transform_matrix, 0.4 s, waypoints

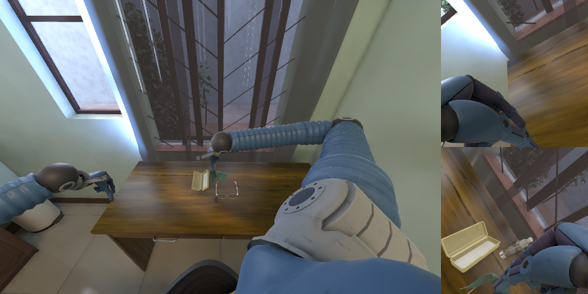R 483 -426 225, -5 2 -100, 90 -43 -5, 0, tips 17 33 144, 15 47 143, 6 37 74, -9 35 58. L 675 -4 224, -8 -9 -99, -91 41 4, 14, tips 16 -19 145, 15 -60 142, 6 -35 80, -8 -32 71. Camera 59 -65 767, 58 -57 -59, -70 -72 0
right matrix: 0.430 0.901 -0.047 0.483 0.903 -0.430 0.020 -0.426 -0.002 -0.051 -0.999 0.225; gripper: 0.000; thumb: 0.017 0.033 0.144; index: 0.015 0.047 0.143; middle: 0.006 0.037 0.074; ring: -0.009 0.035 0.058
left matrix: -0.405 -0.910 -0.084 0.675 -0.907 0.412 -0.087 -0.004 0.114 0.041 -0.993 0.224; gripper: 0.014; thumb: 0.016 -0.019 0.145; index: 0.015 -0.060 0.142; middle: 0.006 -0.035 0.080; ring: -0.008 -0.032 0.071

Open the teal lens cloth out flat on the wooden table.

right matrix: 0.217 0.975 -0.049 0.527 0.976 -0.216 0.015 -0.352 0.004 -0.051 -0.999 0.216; thumb: 0.016 0.051 0.142; index: 0.018 0.030 0.135; middle: 0.006 0.037 0.070
left matrix: -0.494 -0.862 -0.115 0.674 -0.857 0.505 -0.105 0.016 0.148 0.047 -0.988 0.226; gripper: 0.008; thumb: 0.015 -0.022 0.145; index: 0.015 -0.058 0.141; middle: 0.006 -0.035 0.079; ring: -0.008 -0.031 0.069
